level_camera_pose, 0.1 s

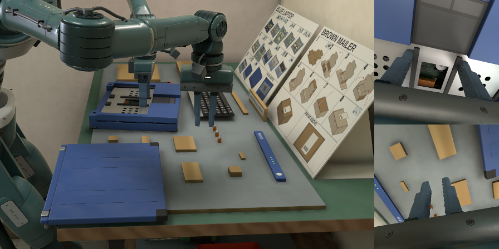R 52 391 1006, 0 100 0, -100 0 1, 19. L -107 454 1327, 0 100 0, -2 0 -100, 72. Base. Camera 506, 1 37 93, 100 -3 0
R513598502500600500400500501019 L473614582500600500498500400072 B500500500

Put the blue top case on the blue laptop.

L473614582500600500498500400058
